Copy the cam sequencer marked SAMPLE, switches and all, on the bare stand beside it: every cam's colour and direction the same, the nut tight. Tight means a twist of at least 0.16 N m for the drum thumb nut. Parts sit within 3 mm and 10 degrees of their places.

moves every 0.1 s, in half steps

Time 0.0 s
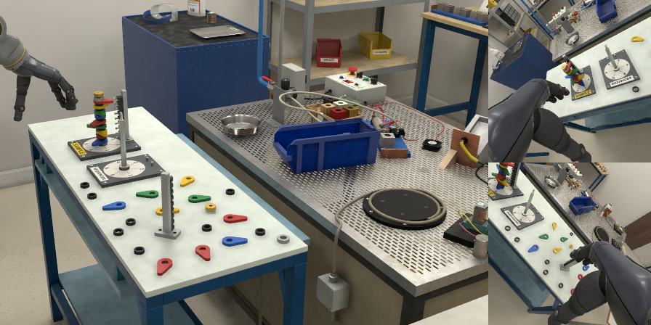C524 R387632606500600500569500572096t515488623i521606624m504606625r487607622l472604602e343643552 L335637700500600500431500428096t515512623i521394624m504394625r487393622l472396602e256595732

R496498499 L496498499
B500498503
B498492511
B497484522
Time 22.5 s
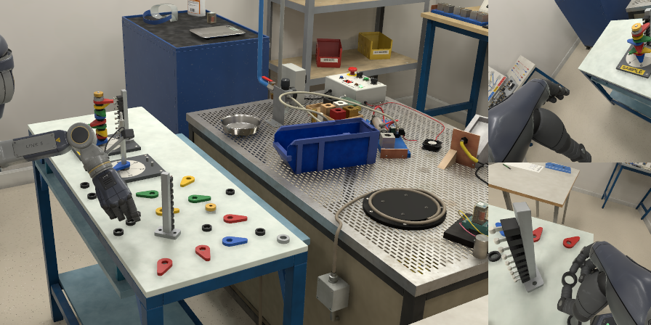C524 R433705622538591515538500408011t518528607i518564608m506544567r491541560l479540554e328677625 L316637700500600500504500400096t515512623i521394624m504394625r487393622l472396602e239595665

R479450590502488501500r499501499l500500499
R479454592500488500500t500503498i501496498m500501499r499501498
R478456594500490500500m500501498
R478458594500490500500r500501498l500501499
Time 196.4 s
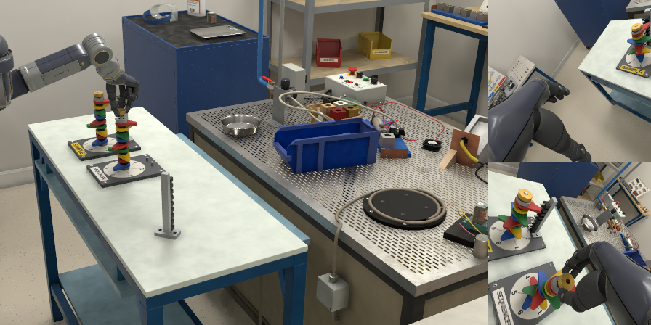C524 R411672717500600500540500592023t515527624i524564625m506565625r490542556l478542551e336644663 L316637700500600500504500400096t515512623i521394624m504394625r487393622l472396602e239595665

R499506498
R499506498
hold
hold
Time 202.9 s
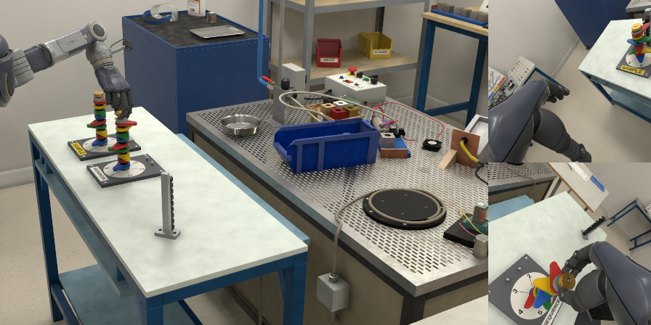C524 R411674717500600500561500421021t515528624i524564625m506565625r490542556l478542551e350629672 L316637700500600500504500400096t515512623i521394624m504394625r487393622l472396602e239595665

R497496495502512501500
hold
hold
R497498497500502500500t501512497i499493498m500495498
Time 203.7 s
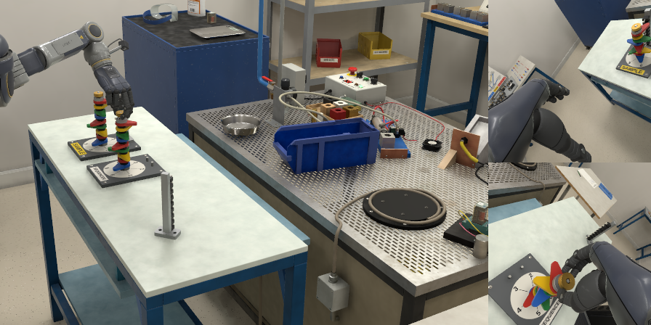C524 R411674717500600500576500435027t516525624i524567626m506567625r490542556l478542551e347631671 L316637700500600500504500400096t515512623i521394624m504394625r487393622l472396602e239595665

R497498497500408500500t499495500i500507500m500507500r500499502l500499501
R497498497500400500500i499506500m500505500r500499504l500499502
R499498498501398498500i499504500l501498505e436534462
R501498496501400498500t500499500r500499506l501499503
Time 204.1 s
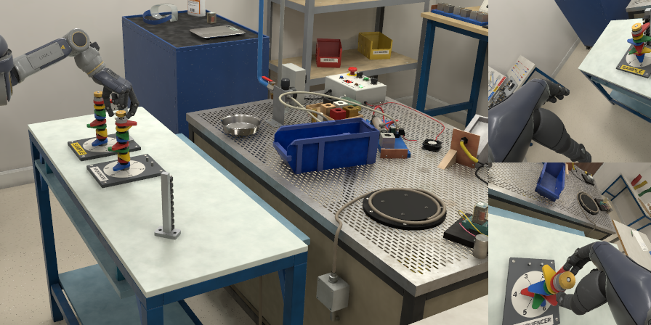C524 R410674717499600500600501504037t515521624i524573626m506573625r490541560l478541554e330639663 L316637700500600500504500400096t515512623i521394624m504394625r487393622l472396602e239595665

R501498496501402498500l501498505
R501500496500404500500r500499505
R501500498500406500500r500500502l501499504
R501498498501406498500r500500502l500500502
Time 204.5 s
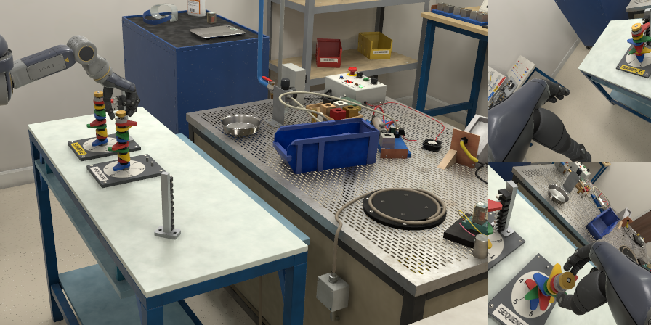C524 R411674717500600499573501569037t515520624i524573626m506573625r490540565l479539559e327640661 L316637700500600500504500400096t515512623i521394624m504394625r487393622l472396602e239595665

R499498498500404500500
R499500498500402500500
R501500498502400501500
R499498498499398502500
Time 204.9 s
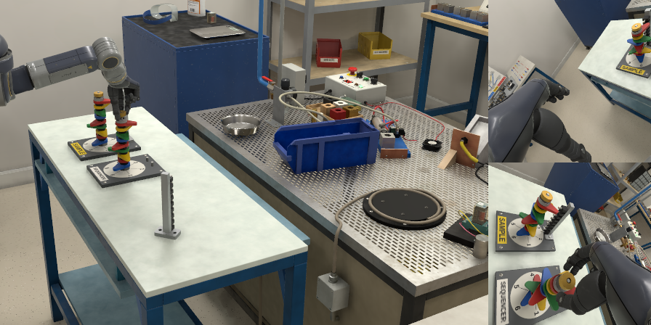C524 R411674717501600500508500600037t515520624i524573626m506573625r490540566l478539559e339640666 L316637700500600500504500400096t515512623i521394624m504394625r487393622l472396602e239595665

R499498498499396502500t500501500i500498500m500499500e598482527
R499498498499396502500t500505500i500494500m500495500
R497498497499398502500
R497498495499426502500t500505500i500494500m500495500
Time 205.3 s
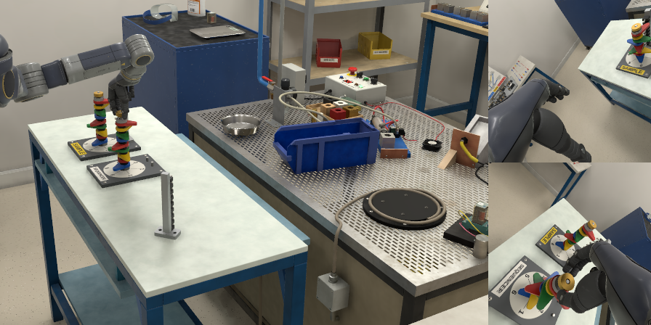C524 R411674717501600500438500578029t515524624i524568626m506568625r490540566l478539559e360637670 L316637700500600500504500400096t515512623i521394624m504394625r487393622l472396602e239595665

Rt500504500i500494500m500495500
R497498495499504502500t500504500i500494500m500495500
R497498495499520502500t500499500i500499500m500495500
R497500495500544500500t500506499i499496499m500498499e460498502
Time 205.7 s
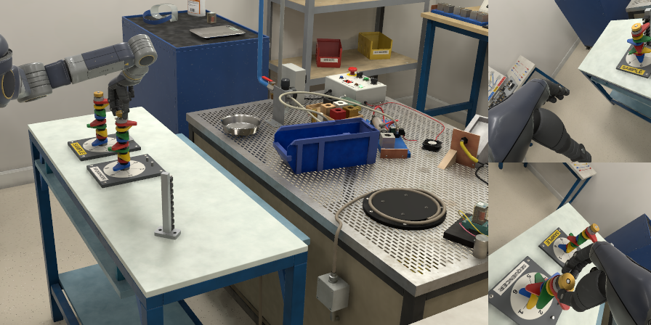C524 R411674717500600500442500581025t515525625i524565626m506565626r490540566l478539559e362637670 L316637700500600500504500400096t515512623i521394624m504394625r487393622l472396602e239595665

R499500498500576500500t502515496i499492497m500494497r500500498l501500498
R499498496498598499500t502521494i498489497m500492496r500500497
R497498495498604499500t502518495i499491497l501501497e404518478
R497498497501604498500t503519494i498490496m499491496r500500497
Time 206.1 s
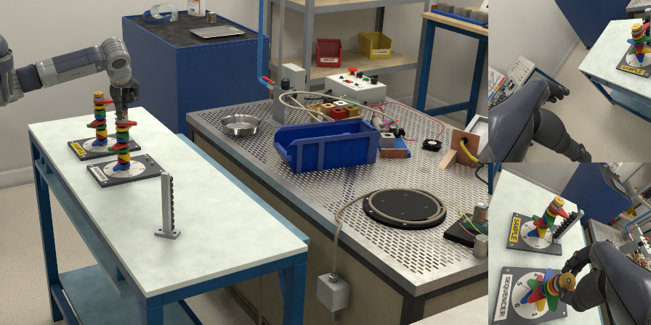C524 R411674717499600500510500599022t514528624i524564626m507565625r490540563l479540557e344639668 L316637700500600500504500400096t515512623i521394624m504394625r487393622l472396602e239595665

R499498498501602498500t504520494i498488496m499490496r500500497l501501498e413508470
R499496496498602499500t504521493m499489495l500500498
R499496496498600499500r500500497l500500498e435480478
R499496498499596498500i498486496m500489496l500500498e449454490
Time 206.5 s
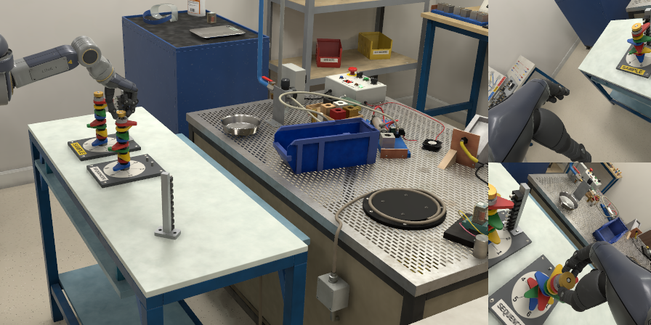C524 R411674717499600500576501565021t516529624i524565626m505565625r490540560l479540554e328638662 L316637700500600500504500400096t515512623i521394624m504394625r487393622l472396602e239595665

R497496497499590498500
R499496498499588498500t501520493m500490496r500501497l500501498e500500500
R499496498498590499500
R499496498498594499500
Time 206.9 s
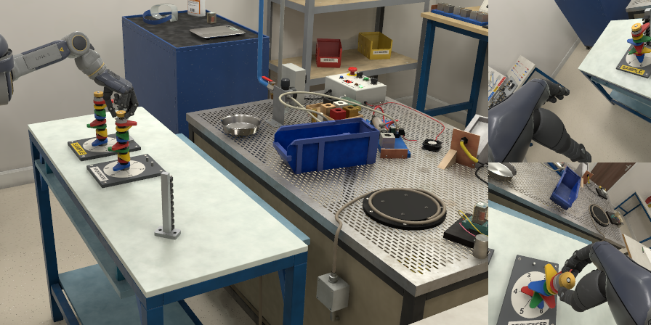C524 R411674717499600500600501503021t516529624i525565626m506565625r490541557l478541552e326635662 L316637700500600500504500400096t515512623i521394624m504394625r487393622l472396602e239595665

R499496498500598500500r500501499l500501499e557482532
R499496498500602500500
R499496498500602500500
R499496498500598500500r500502499
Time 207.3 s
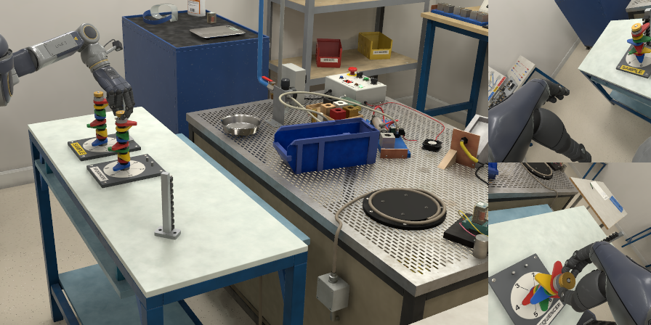C524 R411674717500600500575500433021t515528624i525564626m506565625r490542556l478542551e341631670 L316637700500600500504500400096t515512623i521394624m504394625r487393622l472396602e239595665

R499496496500566500500
R497496495502526501500
hold
hold
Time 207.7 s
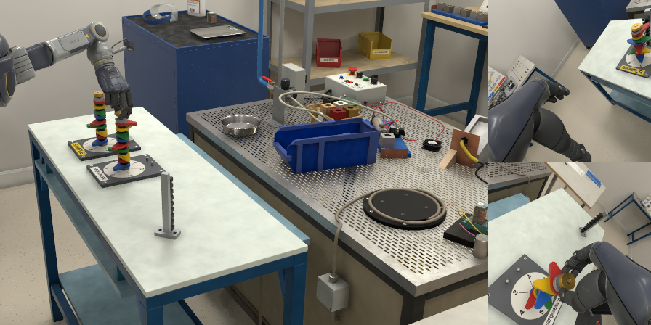C524 R411674717500600500559500420021t515528624i524564626m506564625r490543556l478542551e351627672 L316637700500600500504500400096t515512623i521394624m504394625r487393622l472396602e239595665

hold
R497496497499504502500t503519495i498490497m500492497
R497496497500502500500t501508498i499496499m500497499
R497496497500480500500t500499500i500501500m500501500e476502496
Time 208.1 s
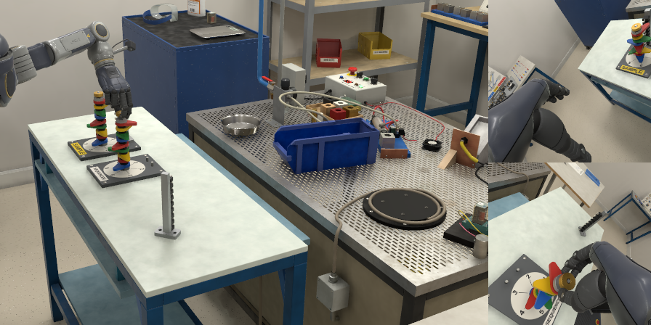C524 R411674717500600500560500420022t515527624i524564626m506565625r490543556l478542551e352626672 L316637700500600500504500400096t515512623i521394624m504394625r487393622l472396602e239595665

R497498497500454500500t500498500i500502500m500502500
R497498497500428500500t500497500i500503500m500503500
R497498497500408500500t500496500i500504500m500504500e410536467
R497498497500398500500t500494500i500508500m500506500r500498504l501498502
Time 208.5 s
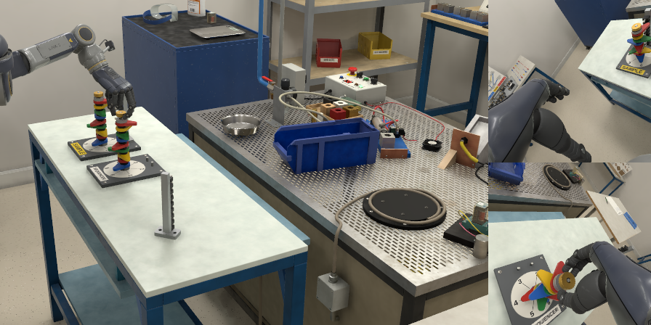C524 R411674717499600500594501466030t515523624i525568626m506569625r490543556l478542551e336632668 L316637700500600500504500400096t515512623i521394624m504394625r487393622l472396602e239595665

R499498496501398498500t500497500i499507499r500499503l500499503
R501498496501404498500i499503499r500498507l501498505e449508474
R501500498501410498500r500500504l500500504
R499500498500412500500i500499500r500500504l500499502
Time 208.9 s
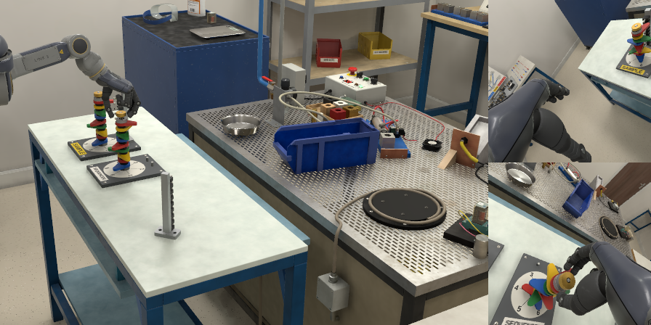C524 R411674717499600499593501536037t515521624i524573625m506573625r490541562l478540556e324634662 L316637699500600500504500400096t515512623i521394624m504394625r487393622l472396602e239595665

R499498496500414500500r500500502l500500502e503494503
R501498496500414500500r500500502
R501500498501412498500
R501500498502410501500r500500502l500500502
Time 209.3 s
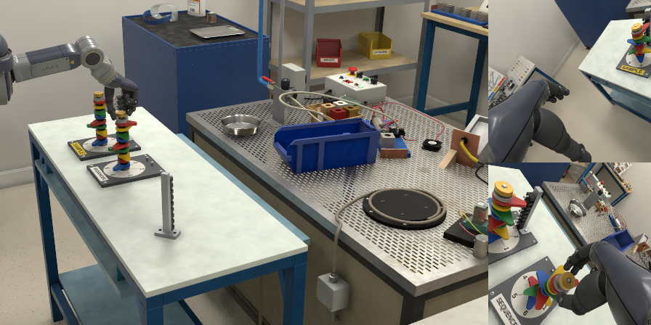C524 R411674717500600499552500585037t515521624i524573625m506573625r490542564l478540558e327632664 L316637700500600500504500400096t515512623i521394624m504394625r487393622l472396602e239595665

R499498498502406501500r500499501e570490532
R499498498500400500500
R499498498499398502500r500499501l501499501e598490529
R499500498499398502500t500504500i500497500m501496500
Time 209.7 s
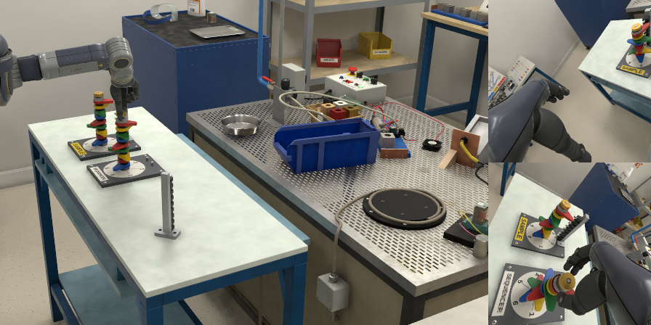C524 R411674717501600500481500598037t515521624i524573625m506573625r490540566l479539560e344631670 L316637700500600500504500400096t515512623i521394624m504394625r487393622l472396602e239595665

R499498498499396502500i500496500m501495500e602490515
R497500495499404502500t500504500i500496500
R499498496499444502500t500504500i500496500m500495500
R497498495499486502500i500496500m500495500
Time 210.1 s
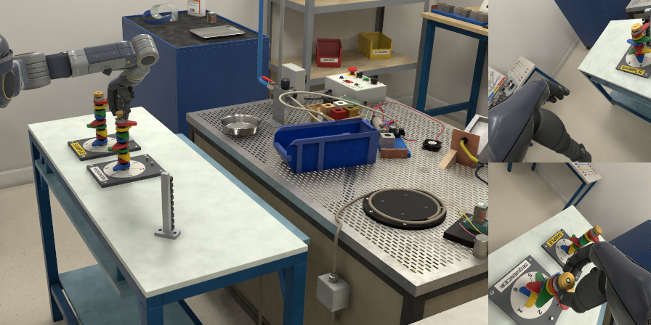C524 R411674717500600500433500574026t515526624i524568625m507567625r490540566l479539560e362630672 L316637700500600500504500400096t515512623i521394624m504394625r487393622l472396602e239595665

R497498495500510500500t500503500i500496500m500495500
R497498497500526500500t500499500i500496500m499500500
R497498497500558500500t501504499i500499500m499497499l500500499e447500498
R497498497500588500500t502513497i499496499m499493497r500500498l500500498
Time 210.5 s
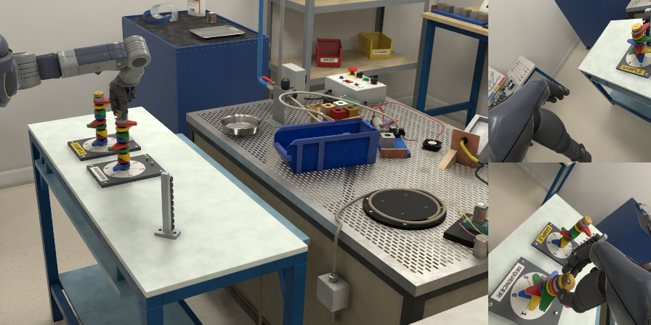C524 R411674717500600500460500592025t515526624i524566625m506566626r490540566l479539560e356630672 L316637700500600500504500400096t515512623i521394624m504394625r487393622l472396602e239595665

R497498495500602500500t503521494i498493497m500490496r500500497l501500497e402504486
R497498497498604499500t503523493i498491497m500489495
R497498497498604499500i499490497m500488495r500500497l501500497e407508470
R499498498501602498500t502520493r500500497
